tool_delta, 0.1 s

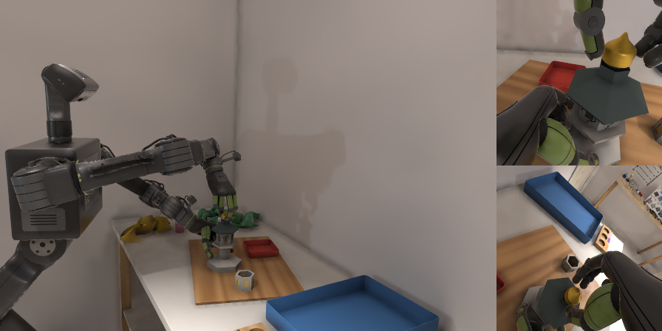R -63 381 1179, -2 100 2, 53 3 -85, 34, tips 15 23 124, 23 72 125, 6 72 125, -10 40 67, -21 39 60. L -76 518 1197, 43 75 -50, -76 0 -66, 46, tips 15 -5 125, 15 -88 126, 6 -44 74, -10 -40 67, -22 -39 59. Base. Camera 569, 1 18 98, 100 -3 0

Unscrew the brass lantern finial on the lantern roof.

R500500503500500500502t500498500i500501500m500500500r500500500l500500500 L494500509500500500501t500500500i500500500m500500499r500500500l501500500 B500500500
